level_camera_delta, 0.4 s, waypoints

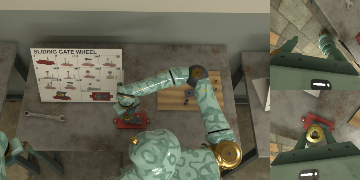R -41 1274 511, -1 100 0, 84 0 55, 57. L -441 1081 251, 0 100 0, 84 0 54, 110. Base. Camera 2222, 0 90 44, 100 0 0

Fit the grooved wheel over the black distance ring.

R500506500500501500490 L500500500 B500500501
